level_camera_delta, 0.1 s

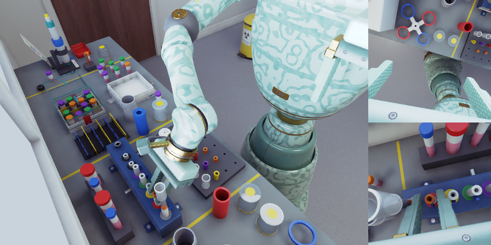R -88 544 289, -44 84 -31, -58 0 81, 22. L 223 247 237, 0 100 0, -64 0 77, 110. Base. Camera 657, -3 73 69, 100 4 0

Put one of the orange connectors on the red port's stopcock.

R500500500500500500501 L500500500 B500500500
